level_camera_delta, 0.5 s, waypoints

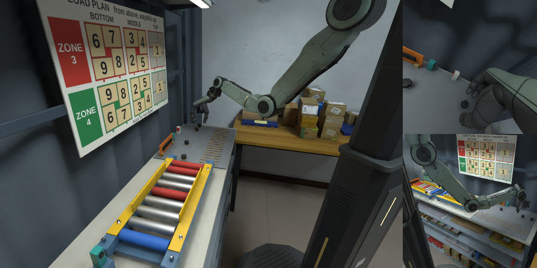R -4 428 1160, 0 100 -3, -88 1 48, 50, tips 19 22 149, 31 90 150, 8 91 150, -13 48 80. Base. Camera 1385, 1 41 91, 100 -2 0

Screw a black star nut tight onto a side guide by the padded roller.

R500539601504502500499t500500500i500500500r500500500 B500500500
